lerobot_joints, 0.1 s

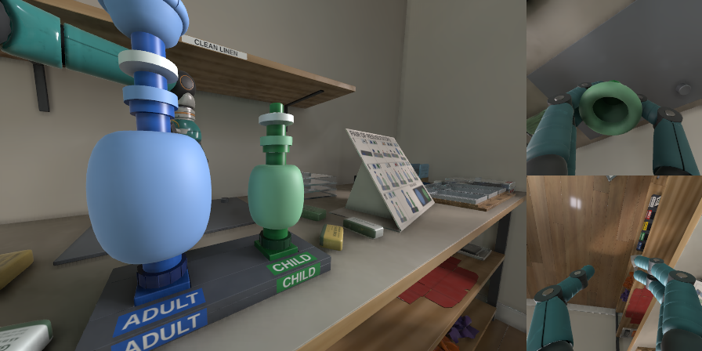R joints 113 101 -79 121 104 -85 -11, 431 -336 126, 0 0 -100, 55 84 0, 56, tips 0 -37 146, 12 36 147, -12 36 147. L joints 120 79 -89 81 -76 86 130, 587 353 130, 1 -1 -100, -22 97 -1, 22, tips 0 20 144, 12 -19 146, -12 -20 146. Torso joints 360. Base. Camera 181 24 184, 96 26 -11, 26 -97 0
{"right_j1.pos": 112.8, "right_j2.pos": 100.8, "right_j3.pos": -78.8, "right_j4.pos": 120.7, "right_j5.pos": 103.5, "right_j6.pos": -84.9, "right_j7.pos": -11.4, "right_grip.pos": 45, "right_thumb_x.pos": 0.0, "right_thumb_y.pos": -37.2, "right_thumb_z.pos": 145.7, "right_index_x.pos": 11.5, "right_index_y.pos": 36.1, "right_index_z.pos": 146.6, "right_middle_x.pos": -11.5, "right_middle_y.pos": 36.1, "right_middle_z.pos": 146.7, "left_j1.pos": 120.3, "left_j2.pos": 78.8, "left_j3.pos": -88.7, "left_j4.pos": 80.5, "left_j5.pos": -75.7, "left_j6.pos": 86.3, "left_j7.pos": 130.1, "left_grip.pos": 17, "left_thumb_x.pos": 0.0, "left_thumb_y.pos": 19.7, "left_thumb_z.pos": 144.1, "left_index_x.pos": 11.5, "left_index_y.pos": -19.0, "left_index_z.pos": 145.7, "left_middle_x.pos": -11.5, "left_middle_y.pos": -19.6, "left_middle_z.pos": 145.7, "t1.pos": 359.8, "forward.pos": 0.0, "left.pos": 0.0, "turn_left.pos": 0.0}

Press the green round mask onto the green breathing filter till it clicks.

{"right_j1.pos": 112.8, "right_j2.pos": 100.8, "right_j3.pos": -78.8, "right_j4.pos": 120.7, "right_j5.pos": 103.5, "right_j6.pos": -84.8, "right_j7.pos": -11.4, "right_grip.pos": 45, "right_thumb_x.pos": 0.0, "right_thumb_y.pos": -37.2, "right_thumb_z.pos": 145.8, "right_index_x.pos": 11.5, "right_index_y.pos": 36.4, "right_index_z.pos": 146.9, "right_middle_x.pos": -11.5, "right_middle_y.pos": 36.2, "right_middle_z.pos": 147.0, "left_j1.pos": 122.6, "left_j2.pos": 74.9, "left_j3.pos": -90.3, "left_j4.pos": 84.5, "left_j5.pos": -74.5, "left_j6.pos": 84.8, "left_j7.pos": 136.3, "left_grip.pos": 6, "left_thumb_x.pos": 0.0, "left_thumb_y.pos": -13.3, "left_thumb_z.pos": 125.7, "left_index_x.pos": 11.5, "left_index_y.pos": 8.5, "left_index_z.pos": 133.2, "left_middle_x.pos": -11.5, "left_middle_y.pos": 7.9, "left_middle_z.pos": 133.1, "t1.pos": 360.2, "forward.pos": 0.0, "left.pos": -0.1, "turn_left.pos": 0.0}
